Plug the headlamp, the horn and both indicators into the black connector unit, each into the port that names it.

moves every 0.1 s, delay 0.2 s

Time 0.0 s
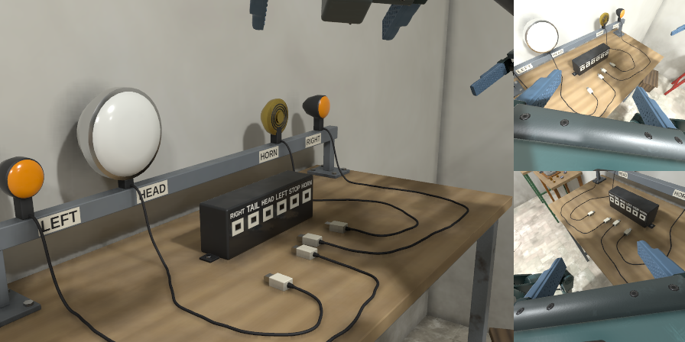C514 R599533483419549468462498593110e693559484 L513505388496547588600508500110e542515279

hold
B500500494
B500500479
B500500463
B500500456
B500500460
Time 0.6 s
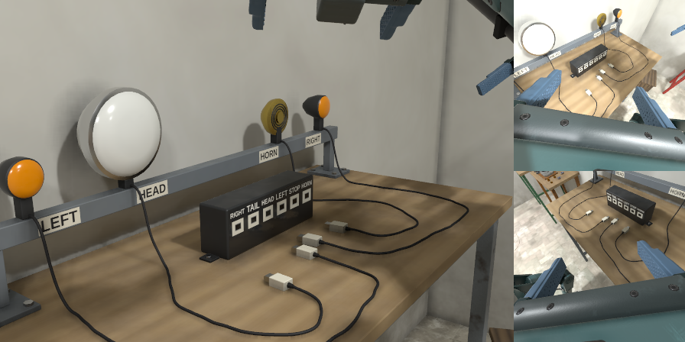C514 R603533484418550472466498594110e696559482 L513505393500547588600508496110e539515282

B500500475
hold
hold
hold
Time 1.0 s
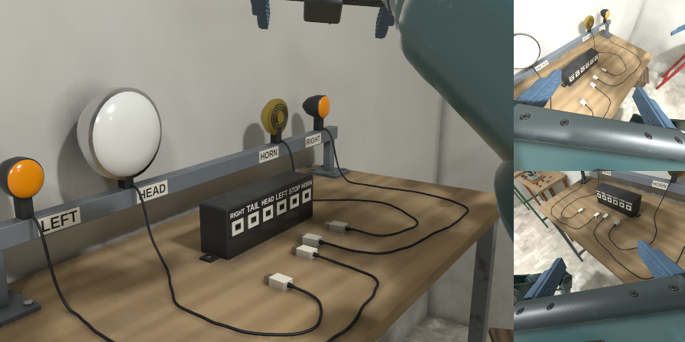C514 R613533487415549480476498597110e707559474 L515505405508547588599508486110e528515292

hold
hold
L502506507499497499497
L505513515497494498490
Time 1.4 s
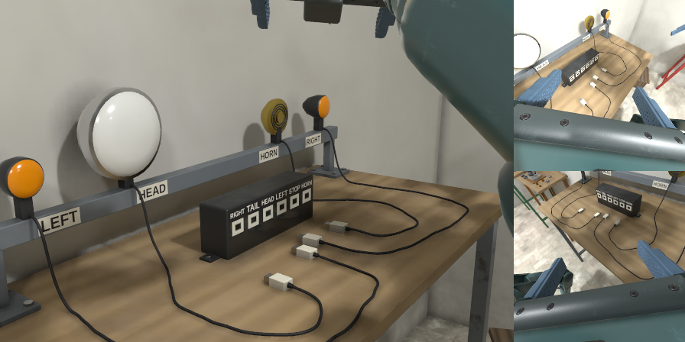C514 R612533487416549480475498597110e706559474 L515505404508547588599508486110e528515292

L509520524496490497500
L511526531495487496490
L512529535495485496500
L513531538494483495492
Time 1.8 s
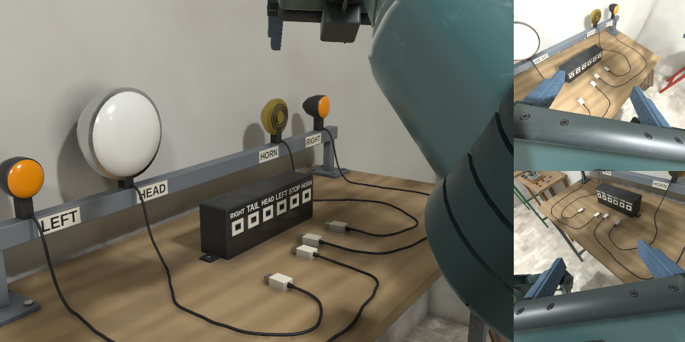C514 R612533487416549480475498597110e706559474 L518512412500551586600505497095e524518297

L514531538494483495500
L514530538495483495492
L514531538495483495500
L515531537494483495492
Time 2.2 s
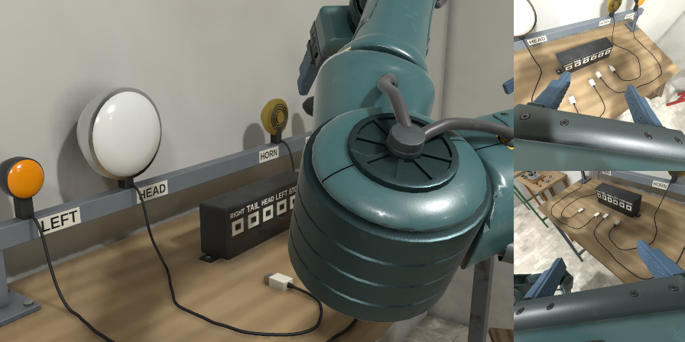C514 R612533487416550480475498597110e706559474 L524525428484560579598500520079e512526318

L515532538494483495500
L516532538494483495492
L516531536494483495500
L516531536494484495492e514507560
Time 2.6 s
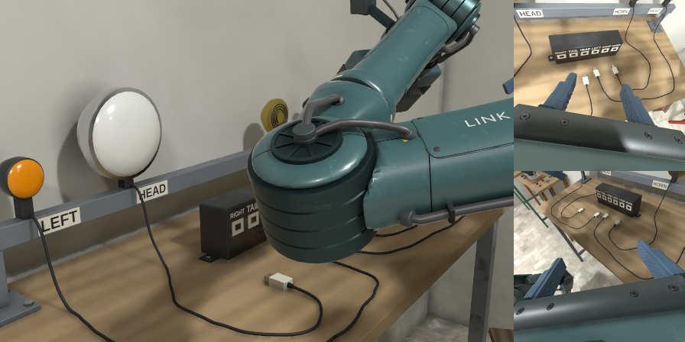C514 R612533487416550480475498597110e706559474 L531539444469568567589496545063e507532349

L517532537494484495500e515493556
L518532537493484495492e516485552
L517531536494484495500e520484549
L516532535494484495493e525490547
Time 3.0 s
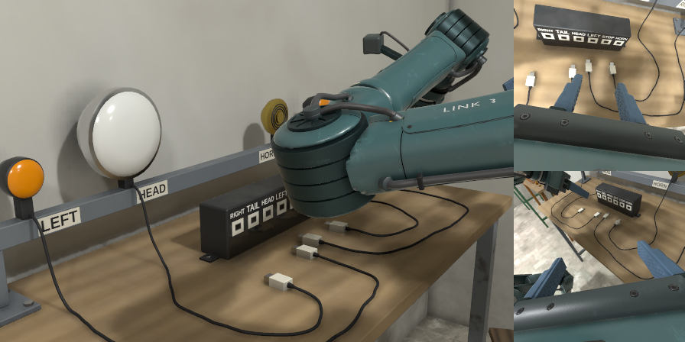C514 R612533487416550480475498597110e706559474 L539553460459576550575497566047e513533375

L513532532494485495500e528501541
L508531528495487495500e527508532
L499532523497492496500
L491533518
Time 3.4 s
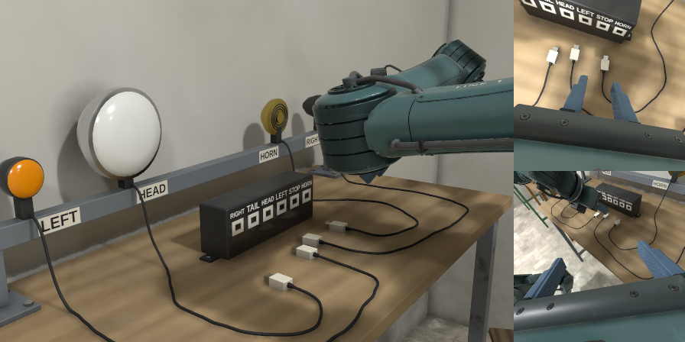C514 R613533487416549480475498597110e706559474 L545569476453583531555500584036e527530399

L489527512
L491519507
L495509503
L498503501
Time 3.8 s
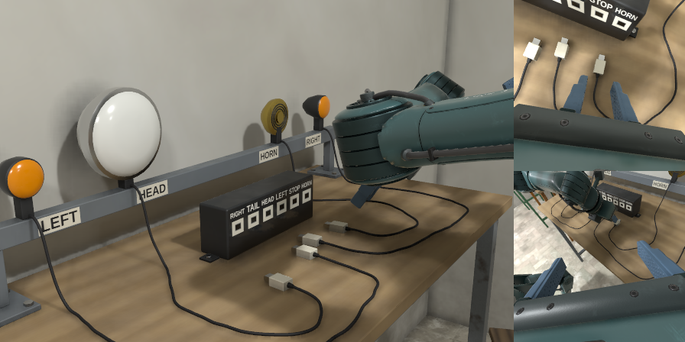C514 R612533487416550480475498597110e706559474 L542579482454584528553500585036e530534401

hold
hold
L495506502500500500497
L491513504500501500500
L488518506
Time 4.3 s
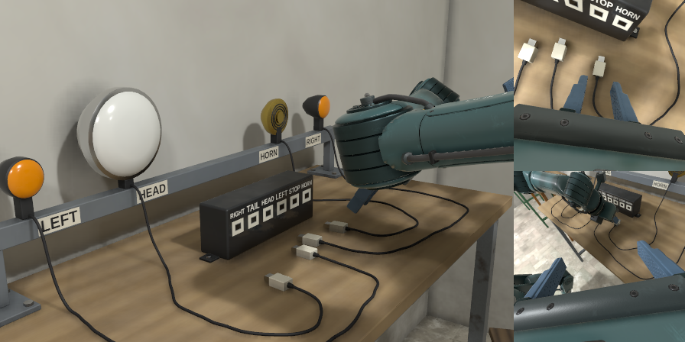C514 R612533487416549480475498597110e706559474 L541581482454584529553500585036e530535401

L487519506
L489515506
L493512504
L496508503
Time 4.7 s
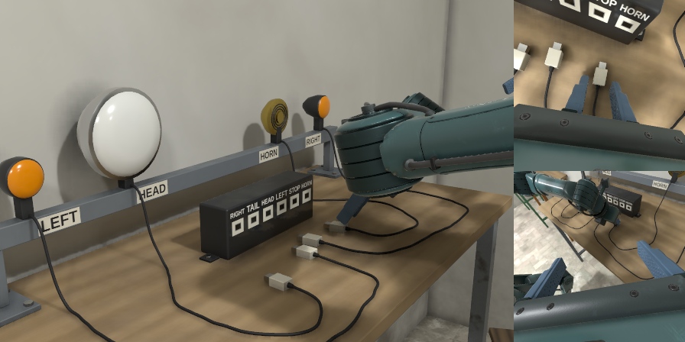C514 R612533487416549480475498597110e706559474 L536588485454584529554500584033e531538400

L497505502
L498503501
L500501500
hold
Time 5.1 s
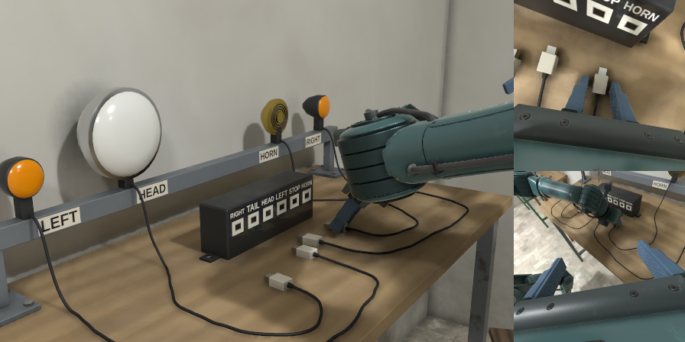C514 R612533487416549480475498597110e706559474 L534592486454584529554500584033e532539400

L500499500500501501467
L500500500
L499501500500500500500
hold
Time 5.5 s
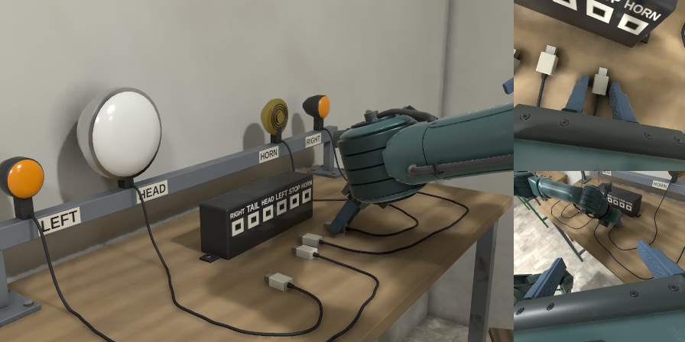C514 R612533487416549480475498597110e706559474 L534592486454584530554500584032e532539400

hold
hold
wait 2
L500493500
L500484501
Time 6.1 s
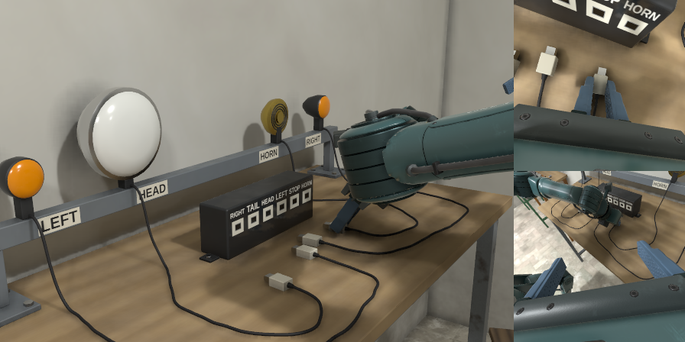C514 R613533487416549480475498597110e706559474 L534592486454584530554500584019e532539400

L498477504500502500500
L496476508500505500500
L493482511500507500500
L492490512500507500500
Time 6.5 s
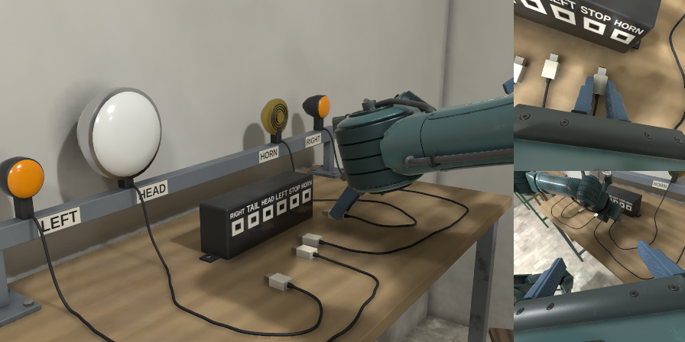C514 R613533487416549480475498597110e706559474 L533585487455584530556500583019e531536401

L491496512
L491499510
L495500505500501500500
L498500501
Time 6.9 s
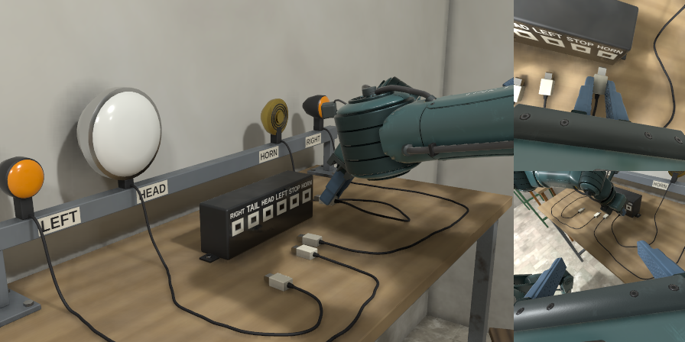C514 R612533487416549480475498597110e706559474 L529581492457584533562500578019e531533402

hold
hold
L500501501
L499501502
L498501503499500501500
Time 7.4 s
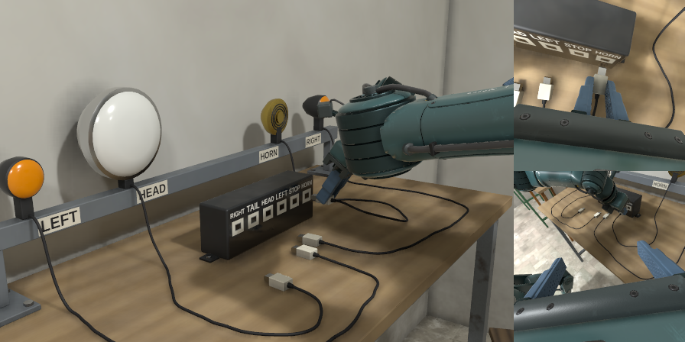C514 R612533487416549480475498597110e706559474 L529581493457584534563500578019e531533402

L497501504
L496501504
L496500504
L495500504
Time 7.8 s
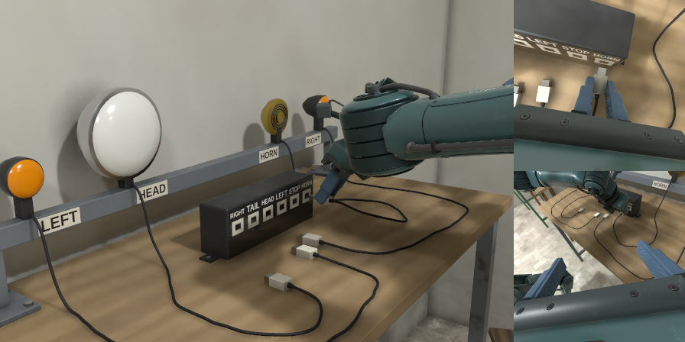C514 R612533487416549480475498597110e706559474 L528581494457584533563502578019e532532404

L495500504
L495500503
L494500504
L494501505500500500500
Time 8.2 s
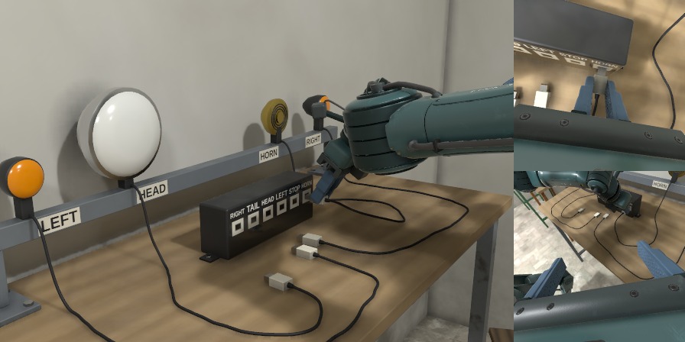C514 R613533486416549480475498597110e706559474 L526581496457584533563502578019e533532405

L494501505
L493502506
L491502507
L490502508
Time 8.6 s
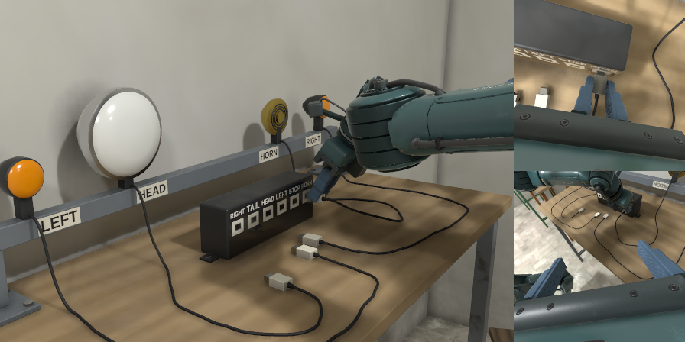C514 R613532486415549480475498597110e706559474 L525581497457584532562502578019e535531406

hold
L495502504
L497502503
L499502501
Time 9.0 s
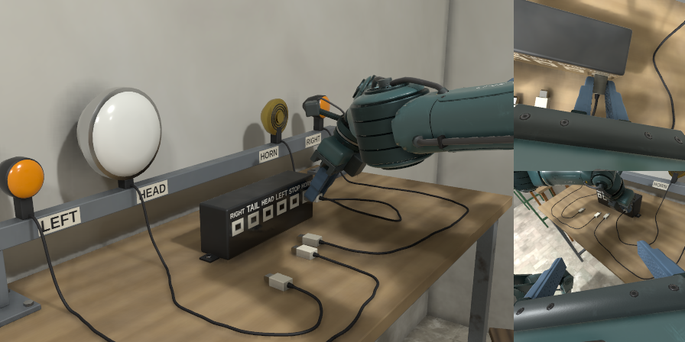C514 R613532486415549480475498597110e706559474 L524581498457585532562502578019e535531406

L501502500
L502501499
hold
hold
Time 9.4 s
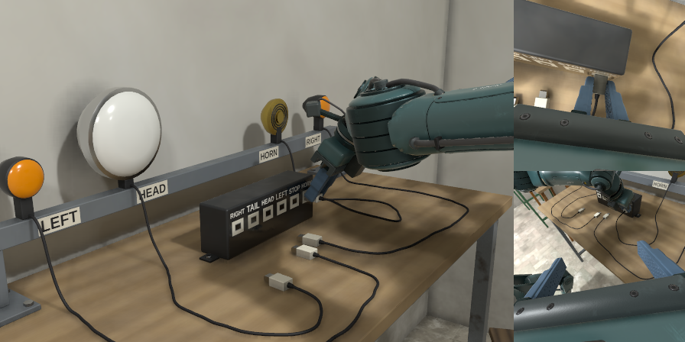C514 R612533487416549480475498597110e706559474 L524581498456584533562502578019e534532406

L501501500500500500510
L501501500500500500511
hold
L500499500
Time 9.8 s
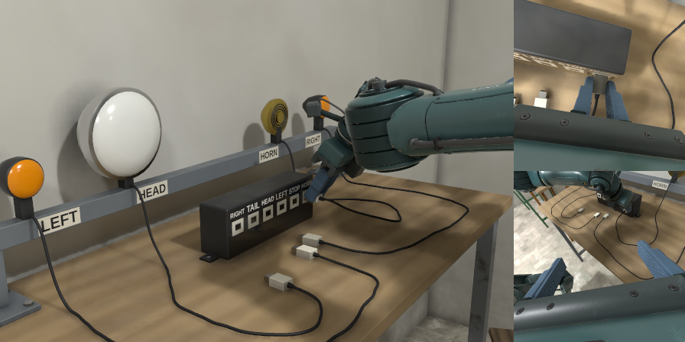C514 R612533487416549480475498597110e706559474 L524581498456584533563502578024e534532405

L503492497
L507485493
L509484483500499500500
L508488472500498499504
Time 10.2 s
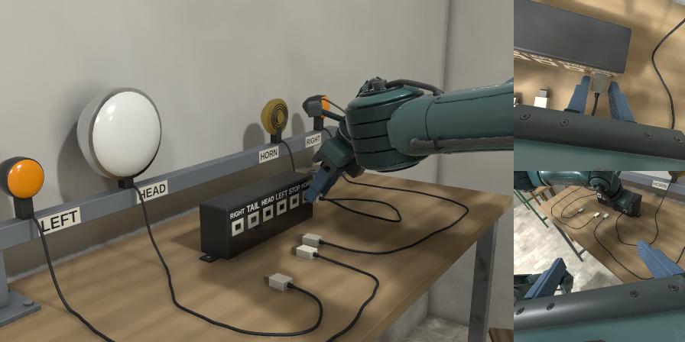C514 R612533487416549480475498597110e706559474 L525580497456584533563502578030e534531405

L504498463500498499500
L499507456500498499500
L497512457500497499500
L498511463
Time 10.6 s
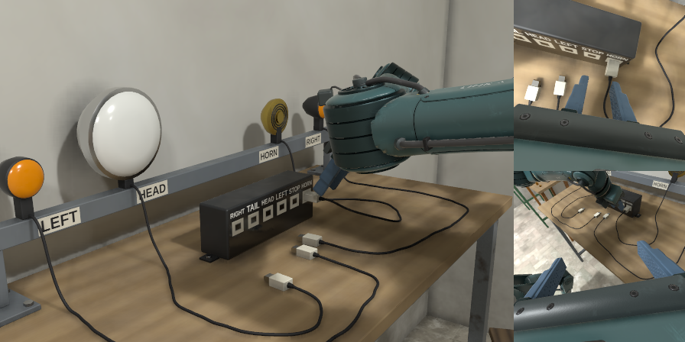C514 R613533487416549479475498597110e706559474 L528575486456584533561501579034e526531397

L499508472500498499500
L499506481500499499503
L499503490
hold
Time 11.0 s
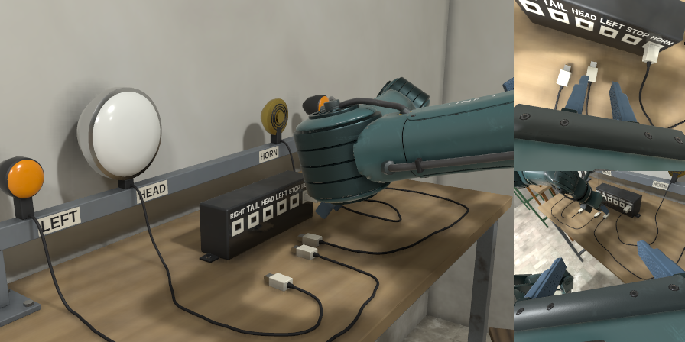C514 R612533487416549479475498597110e706559474 L527580469457584532558499581034e517535383

hold
hold
hold
hold
L496507502500500500497
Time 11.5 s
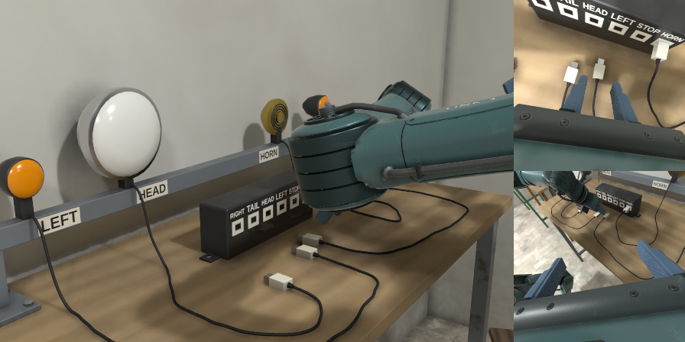C514 R612533487416549480475498597110e706559474 L526580467457584532558500581037e517535383

L493514504
L491520506499499501500
L490520507
L492517506500500500500
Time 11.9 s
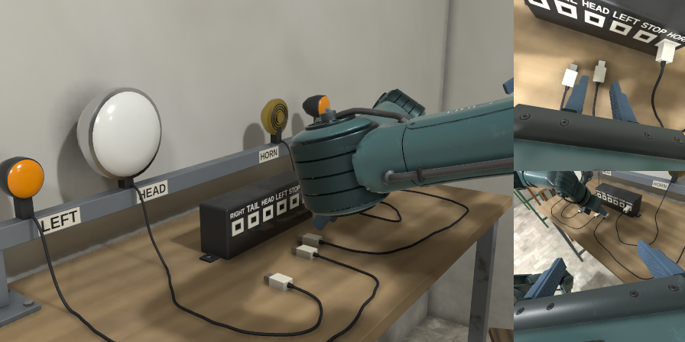C514 R612533487416549480475498597110e706559474 L524586469456584531558500582034e518537383

L494512503
L496508502
L497505502
hold
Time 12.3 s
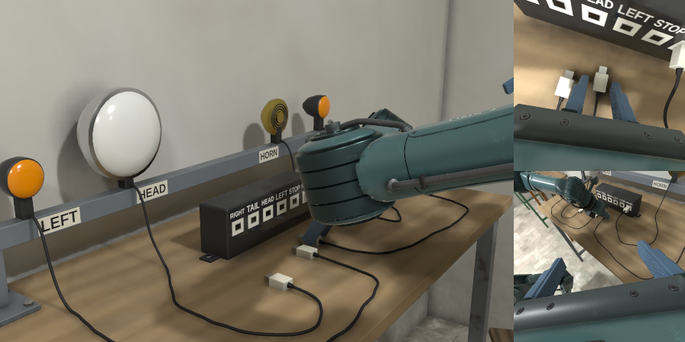C514 R612533487416549480475498597110e706559474 L521591471456584531558501581034e519539384

hold
L500500500500500500466
hold
hold
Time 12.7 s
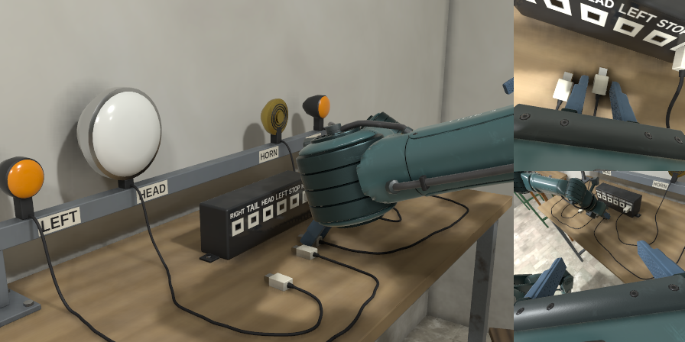C514 R612533487416549480475498597110e706559474 L521592471456584531558500581034e519540384

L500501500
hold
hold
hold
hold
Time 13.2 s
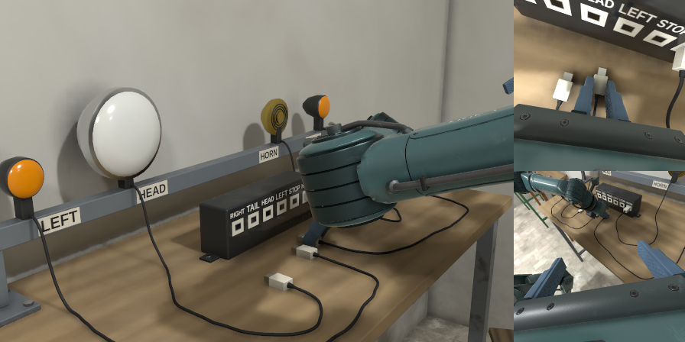C514 R613533487416549480475498597110e706559474 L521592471456584531558501581019e519540384

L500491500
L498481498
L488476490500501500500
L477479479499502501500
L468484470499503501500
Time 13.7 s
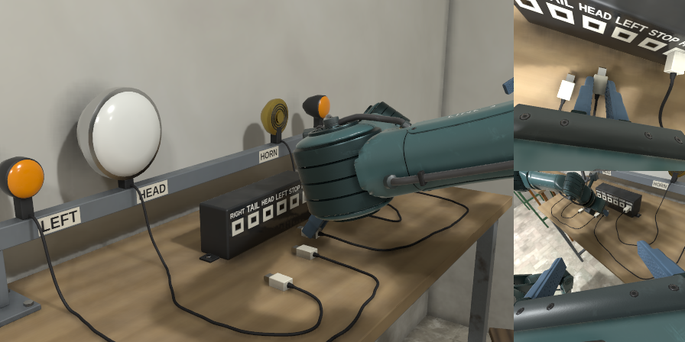C514 R613533487416549480475498597110e706559474 L520587471456584531558500581019e518538384

L465490467499503501500
L468494470499502500500
L473495478500502500500
L479498490
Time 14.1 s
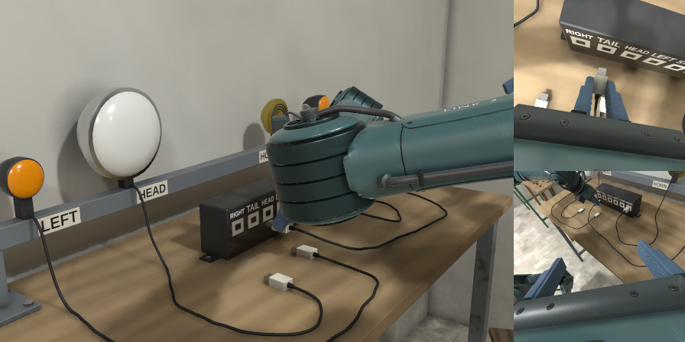C514 R612533487416549479475498597110e706559474 L506581458456584531561502579019e511534370

L484500499
L491501502499500501500
hold
hold
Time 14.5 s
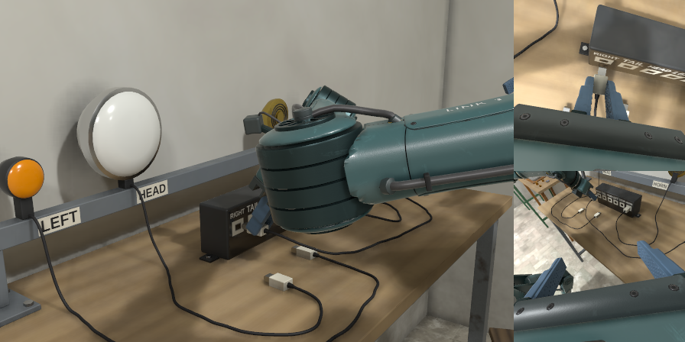C514 R612533487416549480475498597110e706559474 L497580454457584532563502578018e509532363

hold
L499501501500500499500
L498503502
L498504502501500499500
L498503502
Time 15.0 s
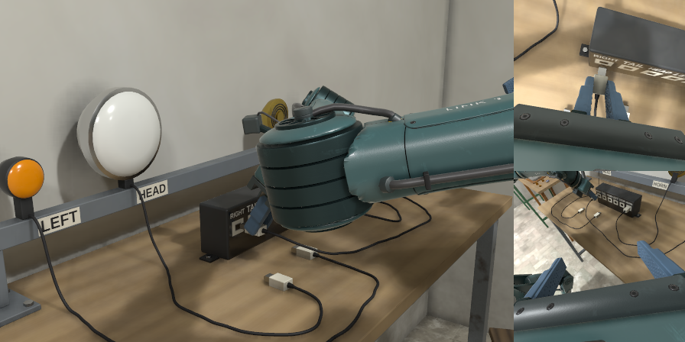C514 R612533487416549480475498597110e706559474 L497580455457585532563503578018e509532363

L497501502500500499500
L497500503
L496500504
L495500504
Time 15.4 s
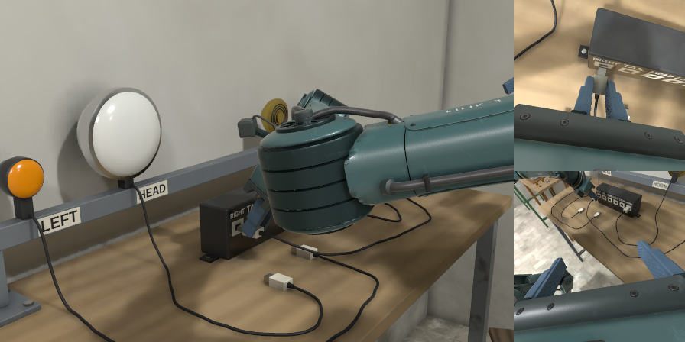C514 R612533487416549480475498597110e706559474 L496582456458585532563502578018e509533364

L495500504
L494500504
L493500505
L492501505
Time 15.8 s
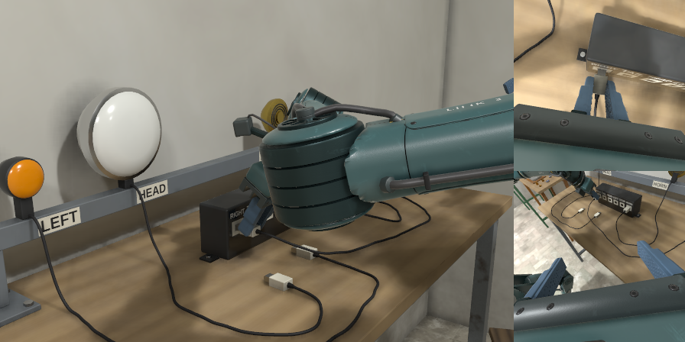C514 R613532486415549480475498597110e706559474 L495581457459585532563502578018e509533365

L491501506
L490501507
L489501508
L490501507
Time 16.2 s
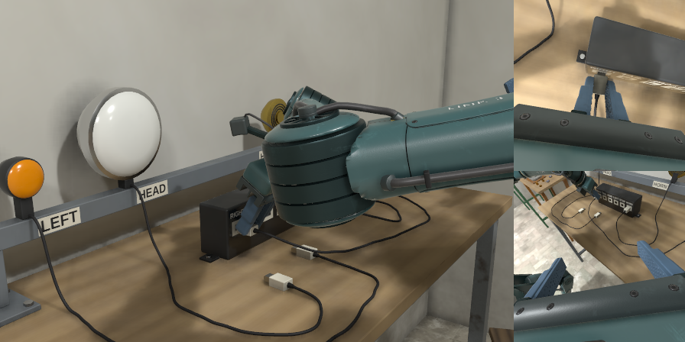C514 R613532486415549480475498597110e706559474 L494581457459586531563502578018e510532366

L495501503e499497499
L497501502
L499501500
L501500499
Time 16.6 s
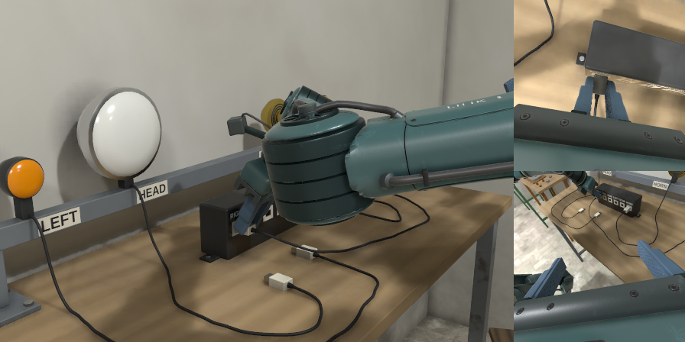C514 R613533486415549480475498597110e706559474 L493581458459586531563502578018e509532366

hold
hold
L501500500500500500510
L500500500500500500511
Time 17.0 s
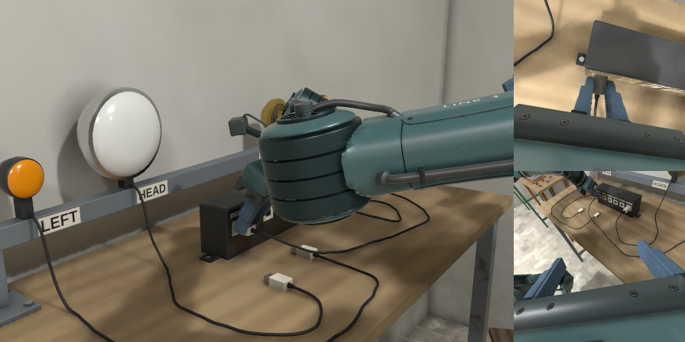C514 R612533487416549480475498597110e706559474 L493581458458585532563502578018e509532366

hold
L500498500
L503493497
L508486495
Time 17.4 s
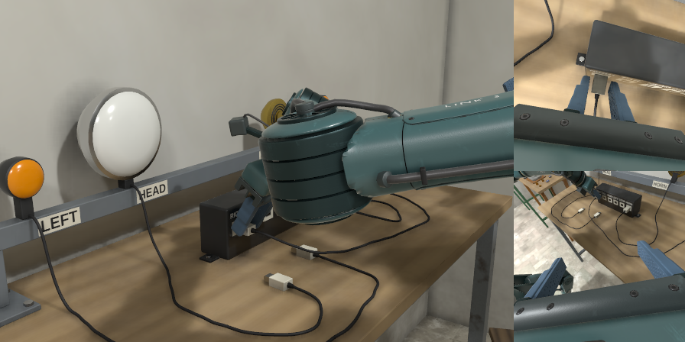C514 R612533487416549480475498597110e706559474 L493581458458585532563502578029e509532366

L517484492
L527487491500500499504
L536497493
L541507495500501499504
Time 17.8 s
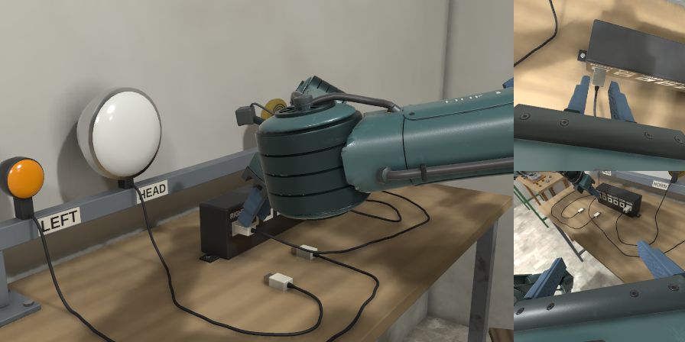C514 R612533487416549480475498597110e706559474 L497577456458585532563501578029e508530364

L540512496
L534511496500501499500
L526508497
L517505498500500499500
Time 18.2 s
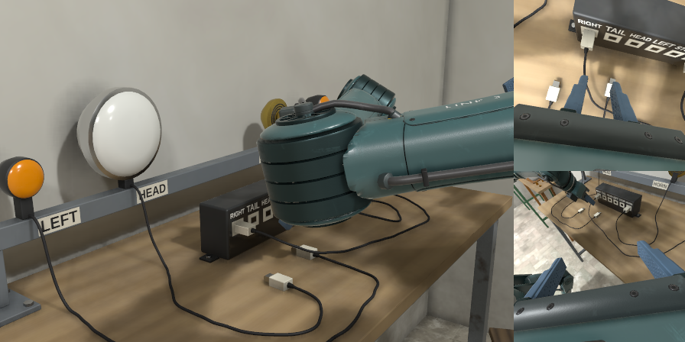C514 R612533487416549480475498597110e706559474 L515578453460585533564500577035e509533365

L509503500
L503501500
hold
hold
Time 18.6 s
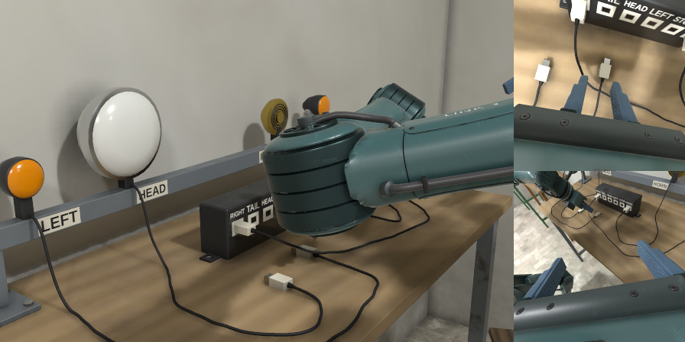C514 R612533487416549480475498597110e706559474 L522580452461586533564499577035e510534366

L497507505500501500500
L495514509499502500497
L494520512499502500500
L493520512500502500500
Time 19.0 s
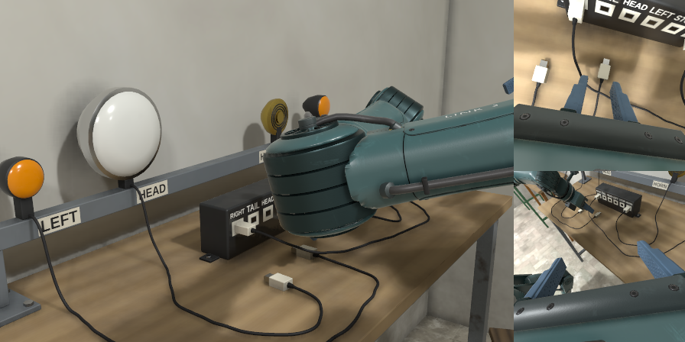C514 R613533486416549480475498597110e706559474 L521582453461586533564500576034e510535367

L493518509
L494513506e501501503
L496509504e501501502
L497505502e501501501
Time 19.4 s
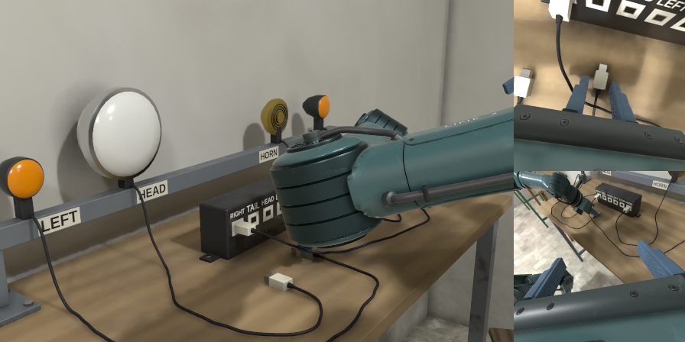C514 R612533487416549480475498597110e706559474 L518590457462586533566500575032e512538369

hold
hold
L500500500
L500500500500500500468
L500501501
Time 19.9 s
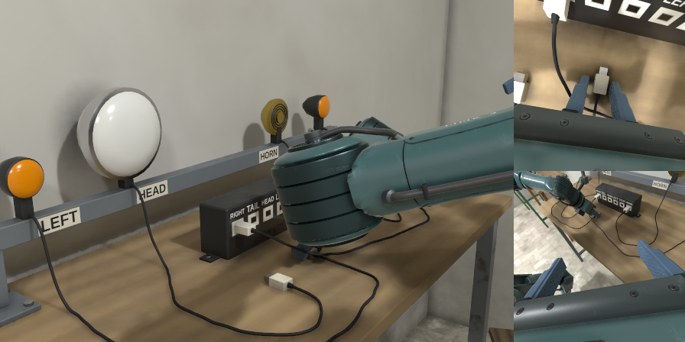C514 R612533487416549480475498597110e706559474 L517592458462586534566500575032e512538370

hold
hold
hold
hold
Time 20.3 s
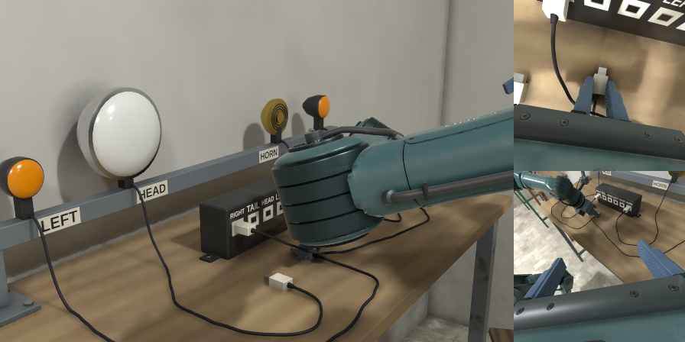C514 R612533487416549480475498597110e706559474 L517592459462586534566500575019e512538370

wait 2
L500491500
L500480501
L500468506
L502465512
L504475526499498500500
